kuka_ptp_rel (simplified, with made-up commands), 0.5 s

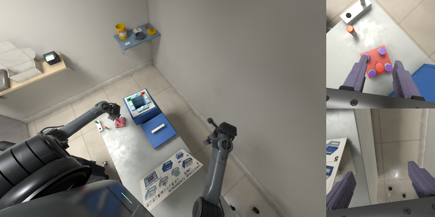R joints 17 -5 -13 79 3 -95 114, 521 -121 290, 1 3 -100, 97 -24 1, 94. L joints -21 42 3 84 -46 -66 -22, 241 571 178, -12 41 -90, 96 29 0, 46. Torso joints 740. Base. Camera 208 37 1071, 34 26 -91, 61 -80 0

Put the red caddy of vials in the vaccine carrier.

L: PTP_REL {A1 1.99, A2 0.60, A3 -4.71, A4 -3.92, A5 5.02, A6 2.44, A7 -2.00}
L: GRIP(5.7)
